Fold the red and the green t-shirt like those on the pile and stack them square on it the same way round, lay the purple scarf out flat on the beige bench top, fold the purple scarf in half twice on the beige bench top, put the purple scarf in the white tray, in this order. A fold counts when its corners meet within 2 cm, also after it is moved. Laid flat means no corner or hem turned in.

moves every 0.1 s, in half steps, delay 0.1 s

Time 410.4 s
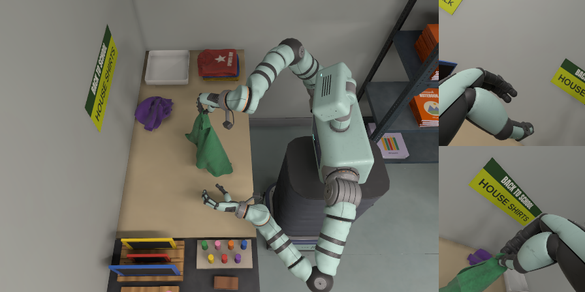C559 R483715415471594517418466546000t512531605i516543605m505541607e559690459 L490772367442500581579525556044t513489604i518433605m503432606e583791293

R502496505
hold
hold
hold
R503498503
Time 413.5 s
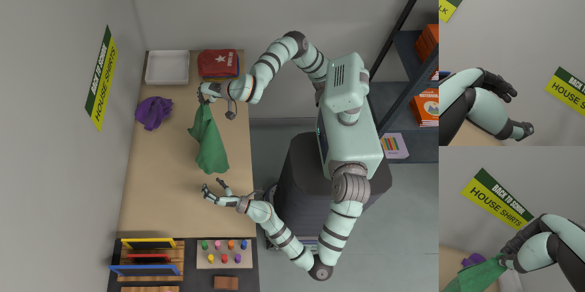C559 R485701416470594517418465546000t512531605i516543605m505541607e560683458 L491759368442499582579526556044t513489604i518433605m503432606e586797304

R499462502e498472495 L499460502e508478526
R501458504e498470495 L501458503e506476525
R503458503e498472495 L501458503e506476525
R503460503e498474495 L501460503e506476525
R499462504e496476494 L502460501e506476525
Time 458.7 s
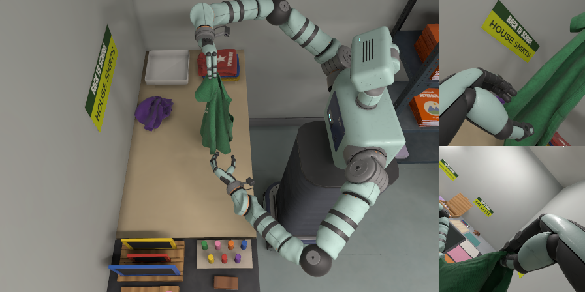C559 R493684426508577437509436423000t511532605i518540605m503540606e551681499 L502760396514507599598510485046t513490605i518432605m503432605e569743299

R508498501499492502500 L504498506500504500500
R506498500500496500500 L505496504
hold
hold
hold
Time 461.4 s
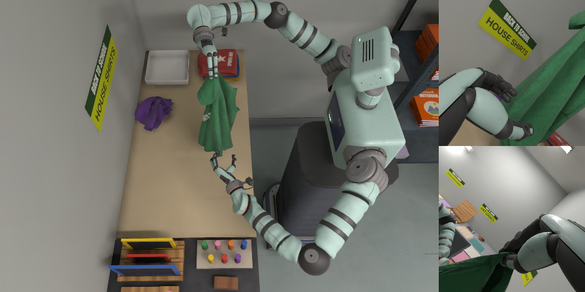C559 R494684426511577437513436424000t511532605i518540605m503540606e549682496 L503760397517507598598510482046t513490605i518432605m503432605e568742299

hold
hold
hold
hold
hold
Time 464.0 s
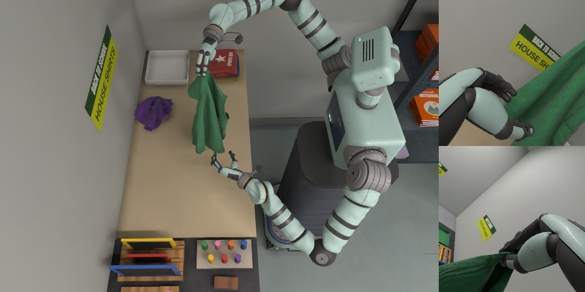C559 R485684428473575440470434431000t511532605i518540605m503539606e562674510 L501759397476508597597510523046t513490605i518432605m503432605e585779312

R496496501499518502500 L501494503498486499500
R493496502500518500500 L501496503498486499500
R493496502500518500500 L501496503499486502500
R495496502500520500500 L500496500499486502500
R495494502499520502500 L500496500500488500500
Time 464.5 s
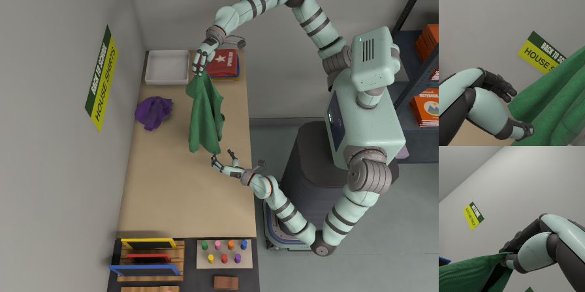C559 R482684428463575445459434437000t511532605i518540605m503539606e565671510 L500758397463509593593510536046t513490605i518432605m503432605e589788322

R496496501499518502500 L502494501500488500500
R494496500500518500500 L502494501500486500500e507518534
R494496500500518500500 L501496503500486500500
R494496500500520500500 L501496503500486500500
R494496500500520500500 L501496503500486500500
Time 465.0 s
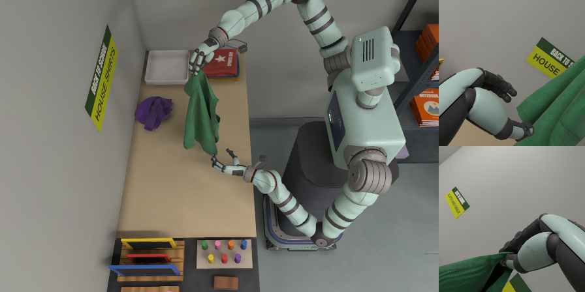C559 R479683429454574452449433446000t511532605i518540605m503539606e569665507 L499758397452510587588510547046t513490605i518432605m503432605e592793332

R496496501499518502500 L502496501498488499500
R497496501499514502500 L500496500498490499500
R498496499500510500500 L500496500500492500500
hold
R502496501500502500500
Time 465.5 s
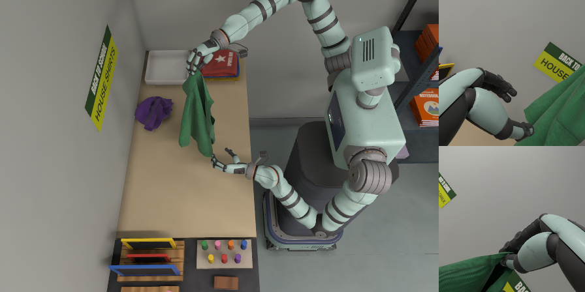C559 R477683429447574458442433454000t511532605i518540605m503539606e572660501 L498758397444510582583510555046t513490605i518432605m503432605e594797341

hold
hold
hold
hold
R503498497
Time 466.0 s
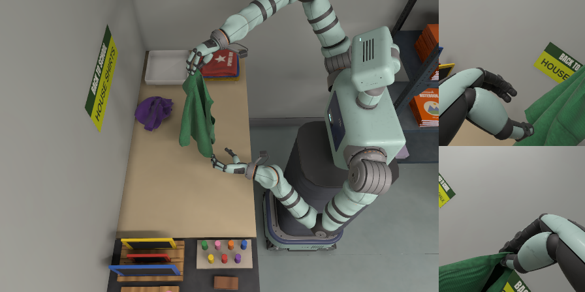C559 R477683429447574459442433454000t511532605i518540605m503539606e573660501 L498758397444510582583510555046t513490605i518432605m503432605e594797341

hold
R503496497
hold
hold
hold
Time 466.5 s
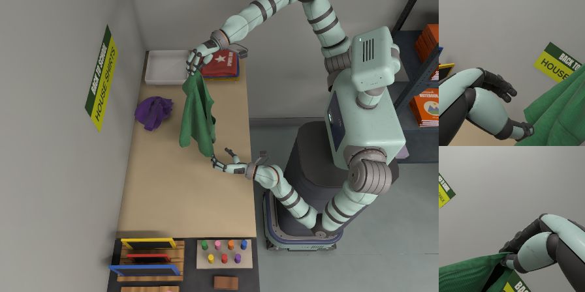C559 R477683429447574459442433454000t511532605i518540605m503539606e572659501 L498758397444510582583510555046t513490605i518432605m503432605e594797341

hold
hold
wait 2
L500496506497508501500t500498500i500502500m500502500
L496498511497514501500t500495500i500505500m500505500
L493498515496520499500m500505500
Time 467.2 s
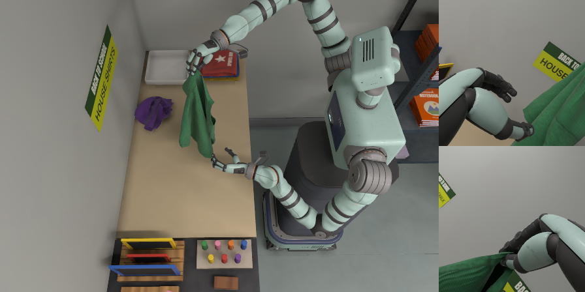C559 R477683429447574458442433454000t511532605i518540605m503539606e572659501 L498758398446511583584511553045t513490605i518432605m503432606e593796339

L489498520494524498500t500495500i500505500m500505500
L488500521494526498500t500496500i500504500m500504500
L488502523494528498500i500502500m500501500
L487502525494526498500t501490498i500506499m500504499
L488502528494524498500t500498500i500501500m500501500
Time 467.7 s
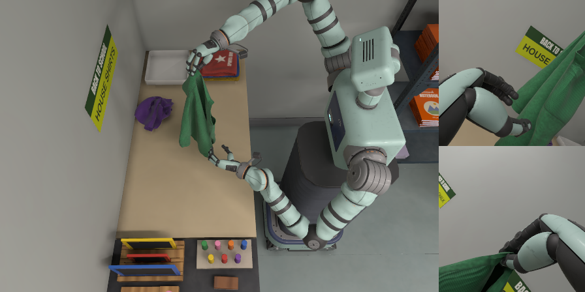C559 R477683429447574459442433454000t511532605i518540605m503539606e572659501 L495759404466515593594511533032t513484605i518438605m503438605e582787327

L487504532494524498500t500493498i500505499m500503499
L487506533494524498500t499503500i500498500m500499500
L489506526496518499500
L492504516498512499500t500504501i500497501
L499500510
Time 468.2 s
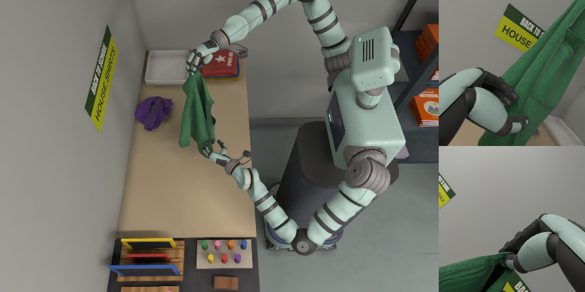C559 R477683429447574459442433454000t511532605i518540605m503539606e573659501 L492761412486520597599511512027t513480604i518441605m503440605e569774320

L503496503498502499500
hold
hold
L502498501
hold
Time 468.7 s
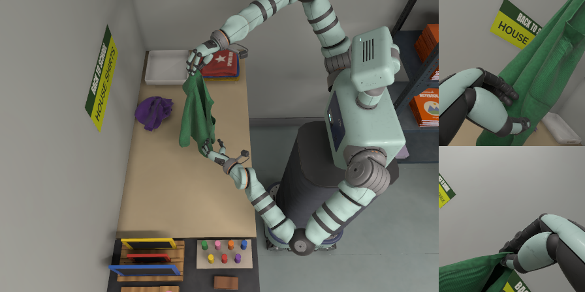C559 R477683429447574459442433454000t511532605i518540605m503539606e573659501 L492761413489521597599510509030t513482604i518439606m503439605e567771319

L502498505500504500500
L505496510500510500500
L506494515500516500500
L504496518500522500500
L506498521500524500500
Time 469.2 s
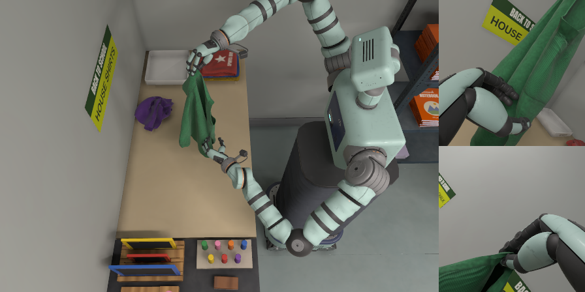C559 R477683429447574459442433454000t511532605i518540605m503539606e573659501 L492761416499521598599510499030t513482604i518439606m503439605e564766317

L504498520500524500500
L503498516500520500500
L503498510497514501500
L506498508497508501500
hold
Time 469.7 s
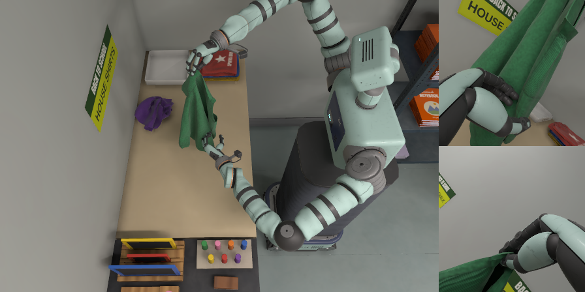C559 R477683429447574459442433454000t511532605i518540605m503539606e573659501 L493762420516521597598511482030t513482604i518439606m503439605e551741316

hold
hold
hold
hold
hold
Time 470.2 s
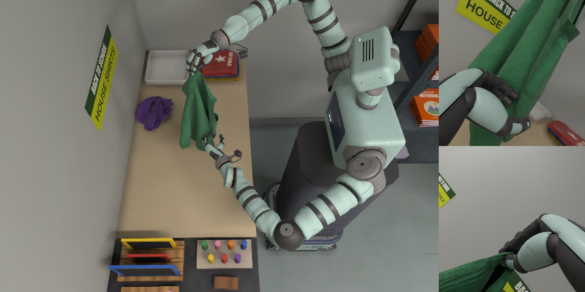C559 R477683429447574459442433454000t511532605i518540605m503539606e573659501 L493762420516521596598511481030t513482604i518439606m503439605e551739316

hold
hold
hold
hold
hold
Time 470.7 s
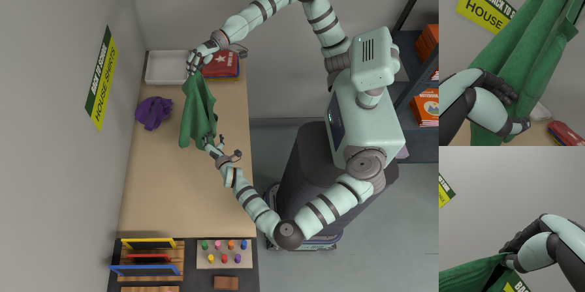C559 R477683429447574459442433454000t511532605i518540605m503539606e573659501 L493762420516521596598511481030t513482604i518439606m503439605e551739317

hold
hold
hold
hold
hold
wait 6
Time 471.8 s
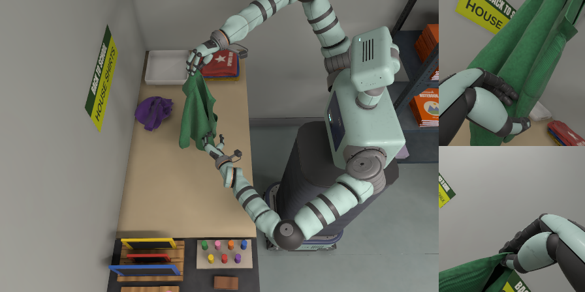C559 R477683429447574459442433454000t511532605i518540605m503539606e573659501 L493762420516521596598511481030t513482604i518439606m503439605e551739317

hold
hold
hold
L505496504500496500500
L508496507500492500500
L512496515500488500500
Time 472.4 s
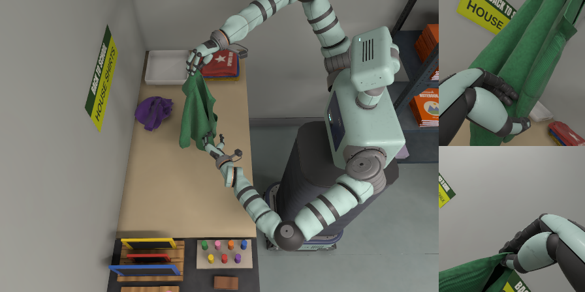C559 R477683429447574459442433454000t511532605i518540605m503539606e573659501 L493762421514521597598511483030t513482604i518439606m503439605e551741316

L509496510500484500500
L509496503502482501500
L508498503502480501500
L507498504500480500500
L507498504500482500500
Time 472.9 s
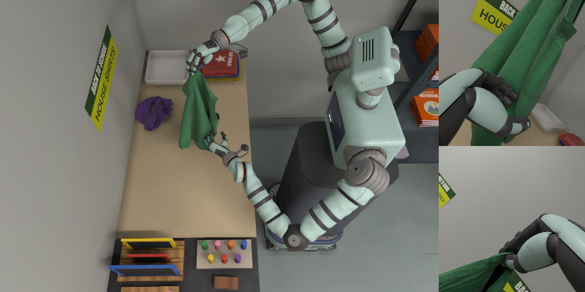C559 R477683429447574459442433454000t511532605i518540605m503539606e573659501 L495762423497521598599510501030t513482604i518439606m503439605e565773325

L507496504502482501500
L507496504502482501500
L509498505500482500500
L509498503500482500500
L509496503500482500500
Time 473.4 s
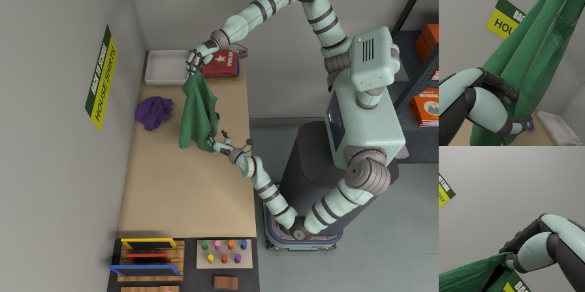C559 R477683429447574459442433454000t511532605i518540605m503539606e572659501 L496762423481521596598510518030t513482604i518439606m503439605e573786336

L509496503500482500500
L508496503502486501500
L506496502502490501500
hold
hold
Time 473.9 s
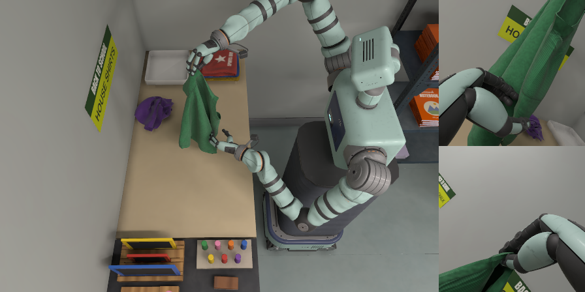C559 R477683429447574458442433454000t511532605i518540605m503539606e572659501 L497762424470521593595510529030t513482604i518439606m503439605e579791345

hold
hold
hold
L503498499
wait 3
L499494491t500501500m500499500
L494490479498502499500t500504500i500496500m500496500
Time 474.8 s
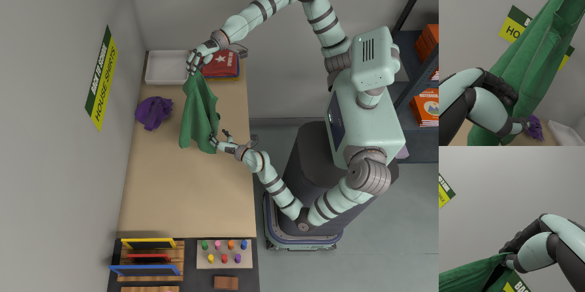C559 R477683429447574458442433454000t511532605i518540605m503539606e572659501 L496762424470520593595510529030t513482604i518439606m503439605e579791345

L491486471498506499500
L492482468500506500500i500497500
L493478470499506502500
L494476473499506502500
L496474475500504500500
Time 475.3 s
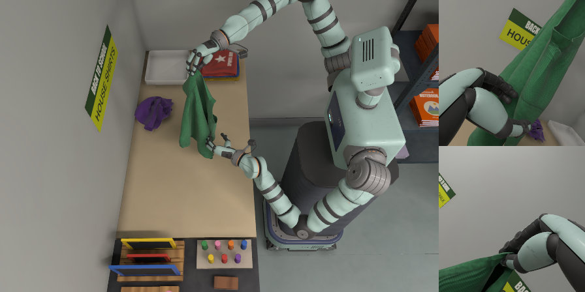C559 R477683429447574459442433454000t511532605i518540605m503539606e572659501 L494758417474521594596510525037t513485604i518436606m503435605e575786335

L498470480
L499468483
L499464483
L501462490
L501464496
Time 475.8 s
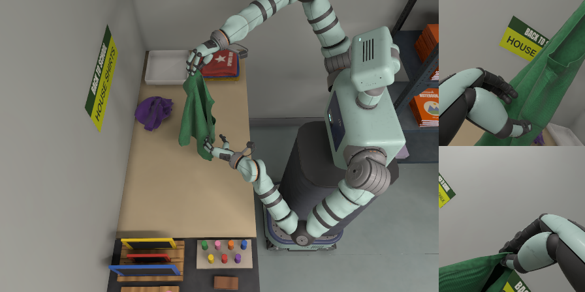C559 R477683429447574459442433454000t511532605i518540605m503539606e572659501 L493750411475521595597510523037t513485604i518436606m503435605e570780329

L499462502
L500464506
L500470506
L502478507
L502486505
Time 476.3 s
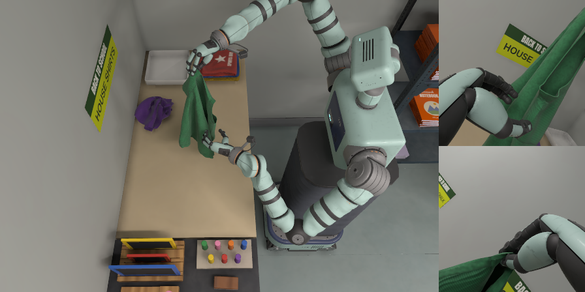C559 R477683429447574459442433454000t511532605i518540605m503539606e572659501 L492742411475522595597510523037t513485604i518436606m503435605e566777330

hold
hold
L503498499
hold
hold
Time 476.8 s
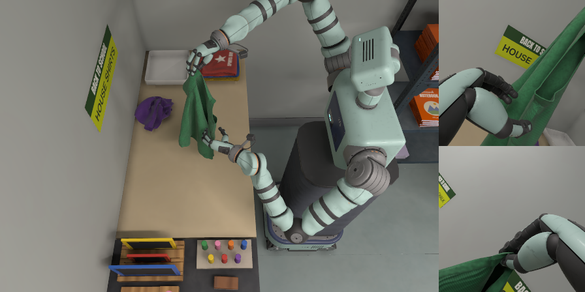C559 R477683429447574459442433454000t511532605i518540605m503539606e573659501 L492741412475521595597510523037t513485604i518436606m503435605e566777330

hold
hold
hold
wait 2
R502498501497502501500 L506500489500498500500
R500498500493504502500 L509502480502494501500
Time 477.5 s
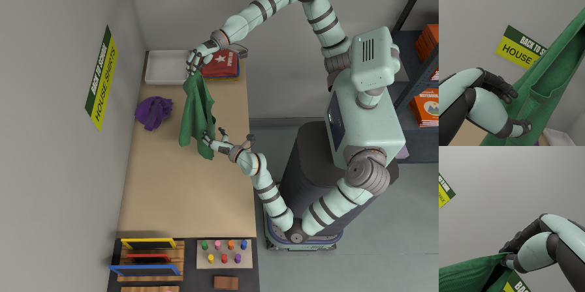C559 R477683429447574459442433454000t511532605i518540605m503539606e573659501 L492741412475521595597510523037t513485604i518436606m503435605e566777330

R500496500491506501500 L513504473502492501500
R499496502489508501500 L515506467502490501500
R499496502489508502500 L513506467501490503500
R499498502489508502500 L512508470501490503500e527514490
R499498502489508502500 L512510479502490501500e525514496
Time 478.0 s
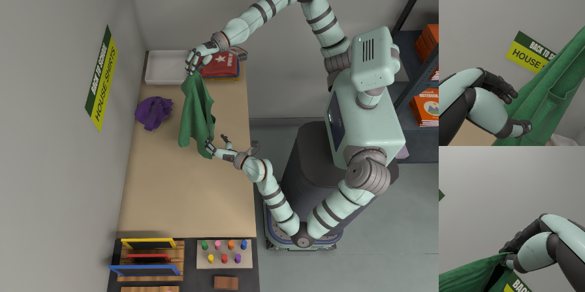C559 R476683429443569455440428465000t511532605i518540605m503539606e571661503 L495743403467520592594511531037t513485604i518436606m503435605e574782327

R500498500489508502500 L511510485502490501500
R500498500489508502500 L510508491502492501500
R499498502489510501500 L508508494500494500500
R499496502487510500500 L508512496500496500500
R502496501489508502500 L508512494500496500500
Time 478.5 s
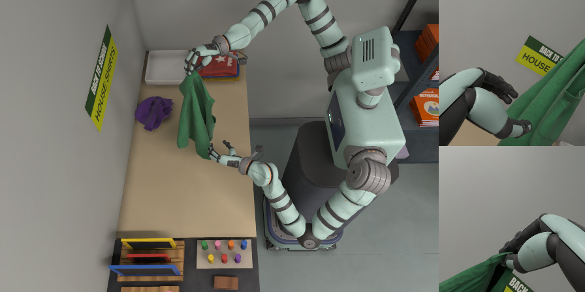C559 R475683429439564453439424478000t511532605i518540605m503539606e570663504 L497746400460519590592511539037t513485604i518436606m503435605e579786328

R502498501489508502500 L508512494500496500500
R500498500489508502500 L508512496
R500498500489508502500 L507512498502496501500
R503498499489508502500 L505512498
R503498499489508502500 L505512498500496500500
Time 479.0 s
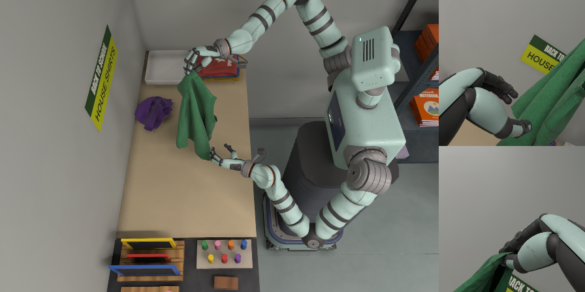C559 R474683429434558451439422490000t511532605i518540605m503539606e568665505 L498750398457518589590510542037t513485604i518436606m503435605e583788329

R502498501489508502500e485518506 L507514498500496500500
R502498501489508502500 L506514500500496500500
R502498501489508501500e485518506 L504514501
R503496499491506501500 L502510501502498501500
R503498499493504502500 L503506499
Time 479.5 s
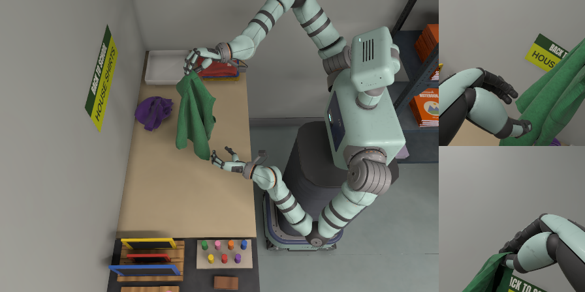C559 R474683429430551451440420503000t512531605i518540605m503539606e565669507 L499755398454518587589510544037t513485604i518436606m503435605e587791332

L503502499499498502500
hold
hold
hold
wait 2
L501500509500494500500
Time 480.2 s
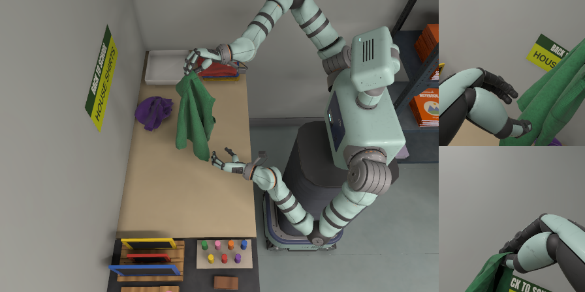C559 R474683429428549451440420507000t512531605i518540605m503539606e564670507 L499756398453517587588511546037t513485604i518436606m503435605e589792333

R504496501 L500504519501488498500
L499506527499484497500e505518561
L499506534498480499500e502514562
L497506535498478499500e499508559
L495506534498478499500e495504553
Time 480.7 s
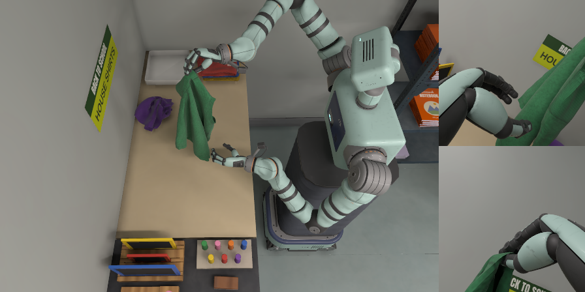C559 R474683429428549451440420507000t512531605i518540605m503539606e564670507 L497758404442519579581510557037t513485604i518436606m503435605e590796345

L495506534498480499500e490500547
L493506532501480498500e488498542
L491506533501482498500e483496538
L491506533498482499500e480492533
L489504532498482499500e478490533
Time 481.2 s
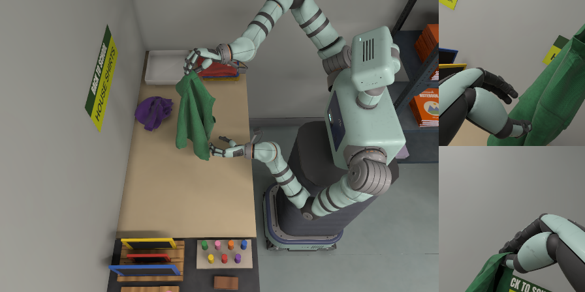C559 R474683429428549451440420507000t512531605i518540605m503539606e564670507 L494761413428520566569510572037t513485604i518436606m503435605e587796357

L488502530500484500500e482490540
L486502529500490500500e484490535
L484500528e475486519
L482500523e465482505
L478500520e466484505
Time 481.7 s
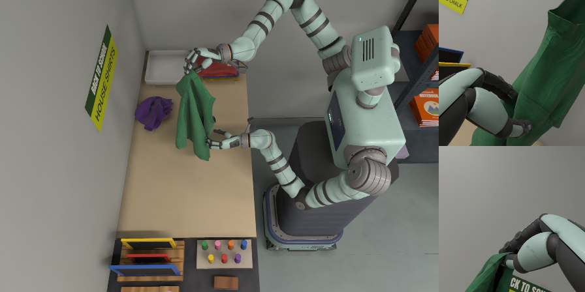C559 R474683429428549451440420507000t512531605i518540605m503539606e564670507 L489762421422520559562510578037t513485604i518436606m503435605e582793366

L482498515500500500500e478486509
L490496509e487490508
L496496505
hold
hold
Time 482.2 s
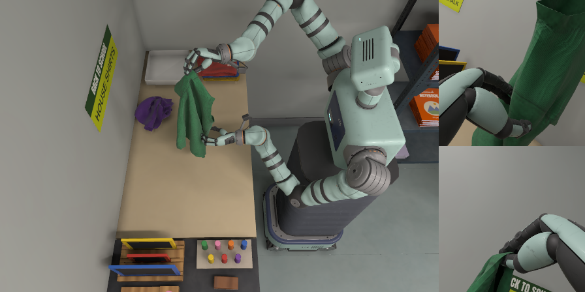C559 R474683429428549451440420507000t512531605i518540605m503539606e564670507 L485763425422521559561510578037t513485604i518436606m503435605e577790367

hold
hold
hold
hold
L503496497
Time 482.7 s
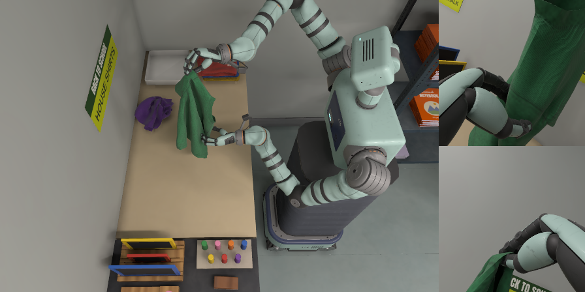C559 R474683429428549451440420507000t512531605i518540605m503539606e564670507 L485762425422521559561510578037t513486604i518436606m503435605e577790367

hold
hold
hold
hold
hold
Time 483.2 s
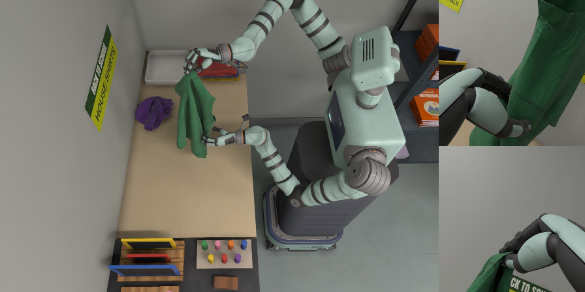C559 R474683429428549451440420507000t512531605i518540605m503539606e564670507 L485762424422521559561510578037t513485604i518436606m503435605e577790367

hold
hold
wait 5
L503498497500504500500
L503498497500510500500
L504496495500516500500
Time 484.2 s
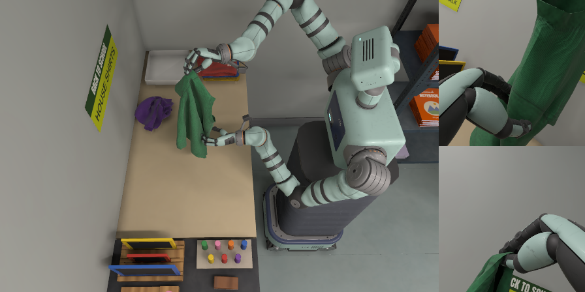C559 R474683429428549451440420507000t512531605i518540605m503539606e564670507 L486763424423521561563510577037t513486604i518436606m503435605e577790366

L504494493500520500500
L504496493500522500500
L506496496500522500500
L506496496500520500500e483490452
L504496495500520500500
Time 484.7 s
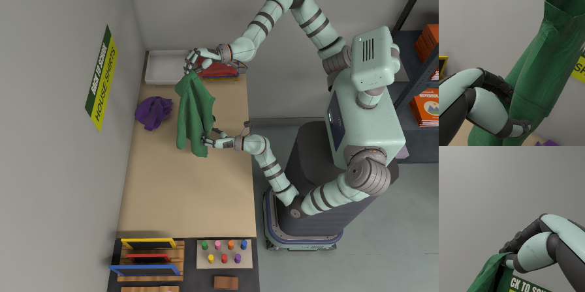C559 R474683429428549451440420507000t512531605i518540605m503539606e564670507 L487762424437521575578510562037t513486604i518436606m503435605e573789354

L504496495500516500500
L503496497500512500500
hold
hold
hold
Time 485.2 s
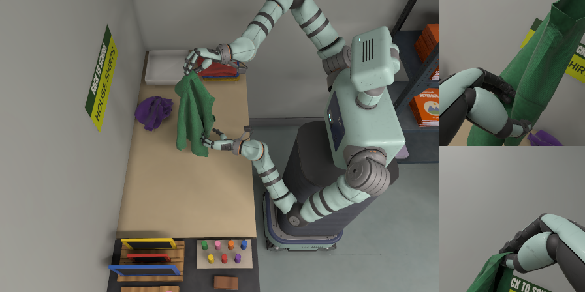C559 R474683429428549451440420507000t512531605i518540605m503539606e564670507 L487762423445521580583510555037t513486604i518436606m503435605e572787348

hold
Lt500497500i500503500m500502500
Lt500494500i500506500m500505500
hold
Lt500495500i500506500m500505500
Lt500496500i500506500m500505500
Lt500496500i500506500
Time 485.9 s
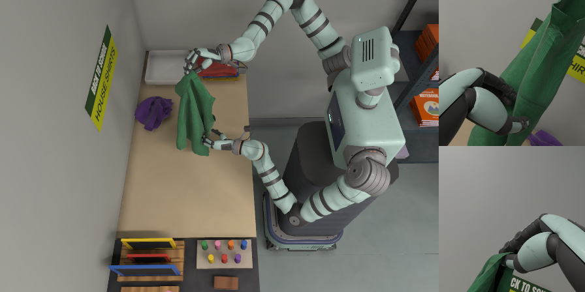C559 R474683429428549451440420507000t512531605i518540605m503539606e564670507 L487762423444521580583510555025t513480604i518442606m503441605e572787348

Lt500496500i500506500m500505500
Lt500496500i500506500m500505500
Lt500496500i500506500
Lt500496500i500507500m500505500
Lt500496500i500507499m500505500
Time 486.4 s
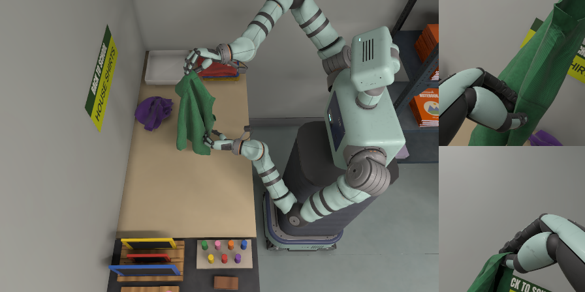C559 R474683429428549451440420507000t512531605i518540605m503539606e564670507 L487762423444521580583510555011t513474605i518452606m503448605e572787348

Lt500496500i500507499m500505500
Lt500495500i500506499m500505500
Lt500495500i500505499m500505500
Lt500495500i500505499m500505500
Lt500493500m500505500
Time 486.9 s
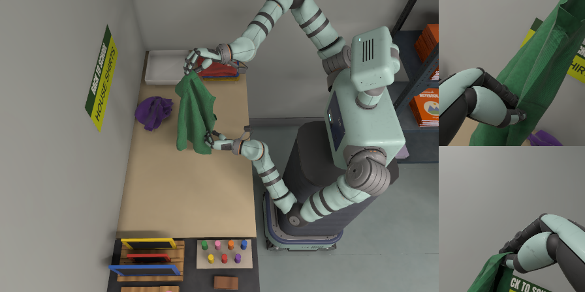C559 R474683429428549451440420507000t512531605i518540605m503539606e564670507 L487762423444521580583510555001t513470605i518458606m503455606e572787348

Lm500506500
Lt500497498i499502499m500506499
Lt501487496i499507497m500504498
Lt502479492i498511495m501506496
Lt503472489i498513493m501507495
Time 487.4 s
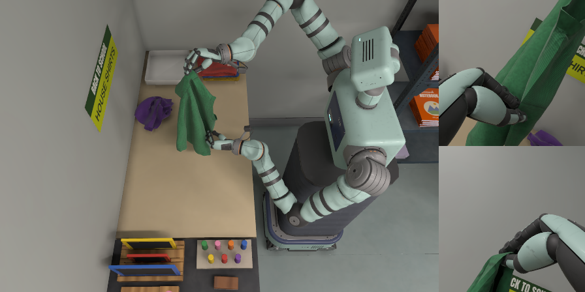C559 R474683429428549451440420507000t512531605i518540605m503539606e564670507 L487762423444521580583510555000t512471606i518461604m503459606e572787348

Lm501507496
hold
Lt503474490
Li498515493
hold
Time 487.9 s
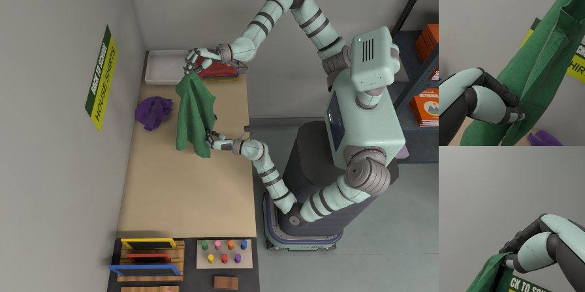C559 R474683429428549451440420507000t512531605i518540605m503539606e564670507 L487762423444521580583510555000t512469606i518459605m504460605e572787348

hold
hold
hold
hold
hold
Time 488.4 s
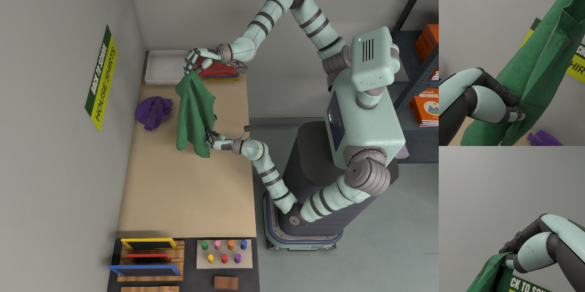C559 R474683429428549451440420507000t512531605i518540605m503539606e564670507 L487762423444521580583510555000t512469606i518459605m504460605e572787348

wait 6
R502498501502502501500 L500494487496500501500
R499500504504504501500 L498490474490500503500
R496502505506504502500 L495486465487498506500
R496504507508504503500 L491484457485498506500
R495506509508504503500 L488482454483498507500e485476457
